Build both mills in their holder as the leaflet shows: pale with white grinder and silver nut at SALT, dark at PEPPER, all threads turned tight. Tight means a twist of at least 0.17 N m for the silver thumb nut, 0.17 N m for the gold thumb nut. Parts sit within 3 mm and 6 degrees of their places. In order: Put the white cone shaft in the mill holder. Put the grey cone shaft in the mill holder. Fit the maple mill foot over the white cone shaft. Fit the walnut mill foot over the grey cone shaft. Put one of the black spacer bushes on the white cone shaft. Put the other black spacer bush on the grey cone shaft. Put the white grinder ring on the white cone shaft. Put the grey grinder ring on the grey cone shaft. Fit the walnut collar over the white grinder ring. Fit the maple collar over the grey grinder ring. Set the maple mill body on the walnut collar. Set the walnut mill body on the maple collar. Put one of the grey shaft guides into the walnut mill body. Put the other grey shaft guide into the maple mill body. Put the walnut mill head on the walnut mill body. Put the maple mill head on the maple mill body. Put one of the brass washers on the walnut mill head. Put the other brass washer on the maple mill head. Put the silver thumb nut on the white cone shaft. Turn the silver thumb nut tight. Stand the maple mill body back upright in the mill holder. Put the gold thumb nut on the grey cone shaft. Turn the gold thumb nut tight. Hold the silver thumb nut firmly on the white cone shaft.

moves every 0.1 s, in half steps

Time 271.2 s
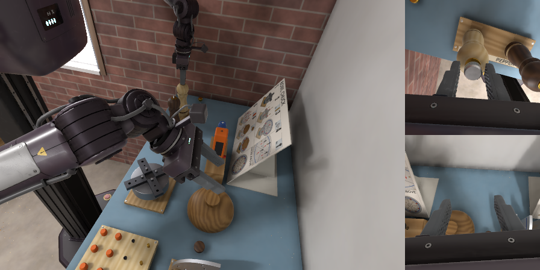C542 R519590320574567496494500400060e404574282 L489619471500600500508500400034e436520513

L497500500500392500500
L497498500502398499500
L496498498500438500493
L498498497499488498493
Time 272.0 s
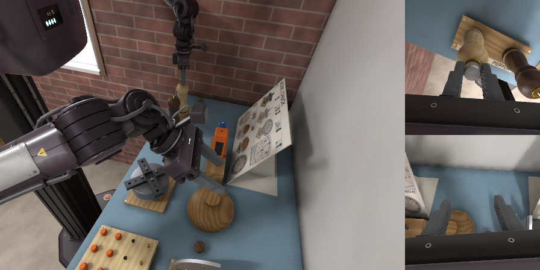C542 R519590320574567496494500400060e404574282 L489619471500600500500500400024e436520513

L497500500500608500500
L497500500500608500500
L497500500501608502500
L497500500501608502500e509494498
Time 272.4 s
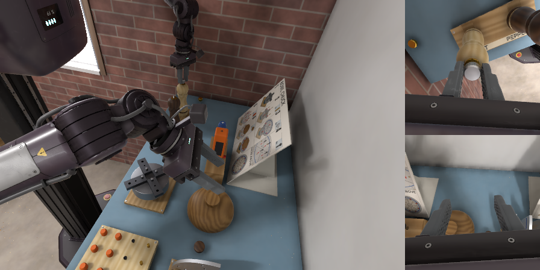C542 R519590320574567496494500400060e404574282 L489619471500600500426500433024e436520513

L497500500500608500500
L497500500500608500500
L497500500500610500500
L497500500500610500500
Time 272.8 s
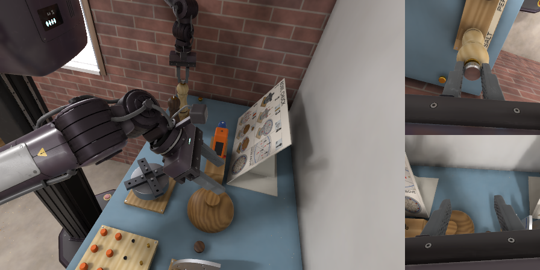C542 R519590320574567496494500400060e404574282 L488619471501600500401501510024e436519513

L498500501501608502500
L498500501501608502500e510492497
L497500500501608502500
L497500500500608500500
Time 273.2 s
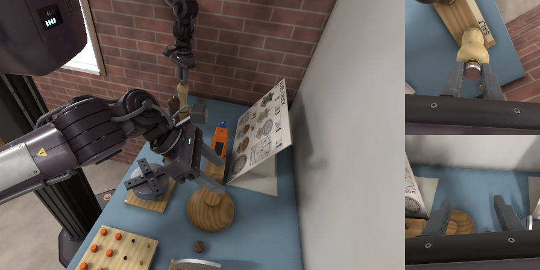C542 R519590320574567496494500400060e404574282 L489619471500600500441500581024e437518513

L497500500500608500500
L497500500500608500500
L497500500501608502500
L498500501501608502500e510492497
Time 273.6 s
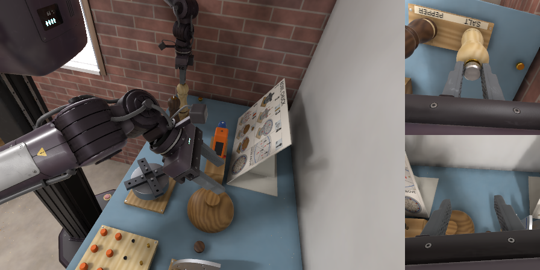C542 R519590320574567496494500400060e404574282 L488619471500600500520500598024e437518513

L498500501500608500500
L499500498500608500500
L499500498502608499500
L497500500500610500500
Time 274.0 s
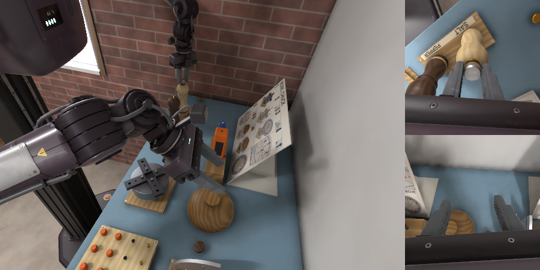C542 R519590320574567496494500400060e404574282 L488619471500600500586500551024e437517512

L498500501500608500500e508492497
L497500500500608500510
L499500498500608500500
L499500498500602500500
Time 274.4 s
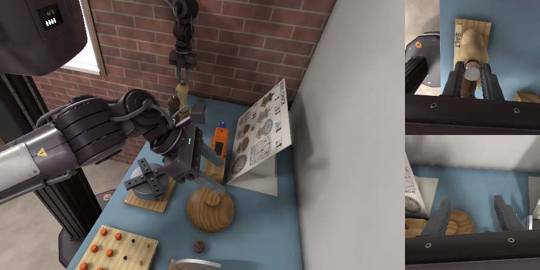C542 R519590320574567496494500400060e404574282 L488619471500600500596500470024e437516512

L497500500500562500500
L497500500500520500500
hold
hold
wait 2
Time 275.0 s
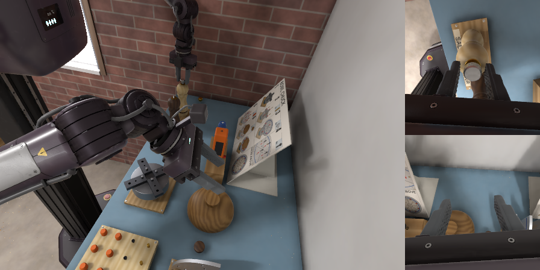C542 R519590320574567496494500400060e404574282 L488620471500600500589500454034e437516512

L499498498500454500500
L499498498500408500500
L497498500500392500500e506498498
L497498500500392500500
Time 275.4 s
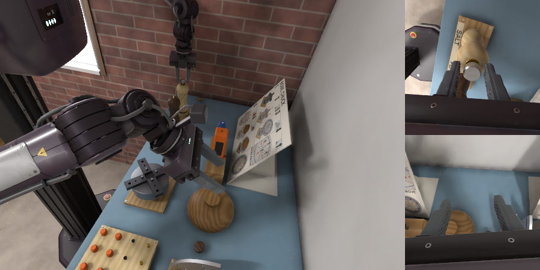C542 R519590320574567496494500400060e404574282 L488620471500600500600500508034e438517512

L499498498502392499500
L497500500502392499500
L496498498500392500500
L496498498499392498500
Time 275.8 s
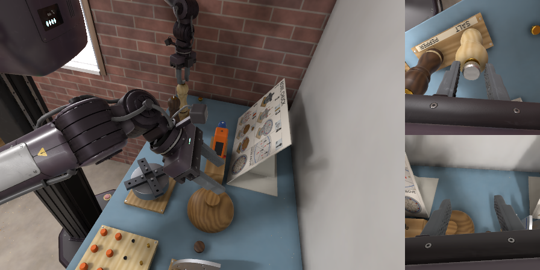C542 R519590320574567496494500400060e404574282 L488619471500600500561500579034e437518512

L497498500499392498500
L497498500500392500500e506498498
L497498500500392500500
L499498498502392499500
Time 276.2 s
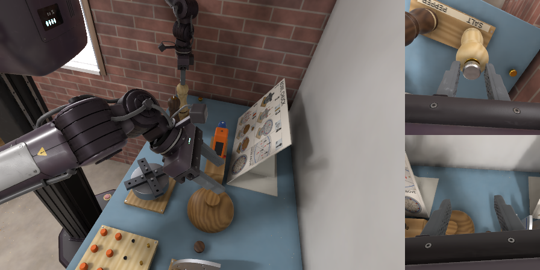C542 R519590320574567496494500400060e404574282 L489619471500600500482500598034e437518513

L497500500500392500500
L499500498500392500500
L499498498500392500500
L499498498502392499500e506498498
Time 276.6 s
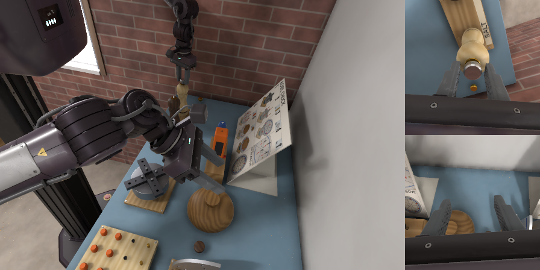C542 R519590320574567496494500400060e404574282 L489619471500600500415500552034e436519513

L497498500502392499500
L499498498499392498500
L497500500500392500500
L497498500500392500500
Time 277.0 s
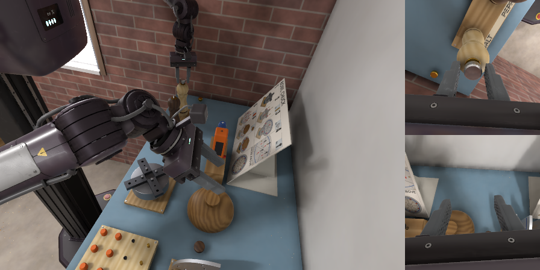C542 R519590320574567496494500400060e404574282 L489620471500600500404500472034e436520513

L497498500500392500500e506498498
L497498500500392500500
L499498498500392500500
L496500498500392500500
